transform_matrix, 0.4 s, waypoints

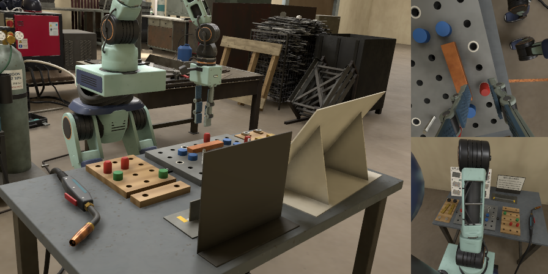R 383 109 111, 1 0 -100, -100 0 -1, 35. Base. Camera 1393 -827 488, -69 65 -31, 67 74 7
matrix: 0.000 -1.000 0.009 0.383 -1.000 0.000 -0.001 0.109 0.001 -0.009 -1.000 0.111; gripper: 0.035
base: 0.000 0.000 0.000

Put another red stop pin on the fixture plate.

matrix: 0.000 -1.000 0.001 0.403 -1.000 0.000 0.000 -0.042 0.000 -0.001 -1.000 0.115; gripper: 0.036
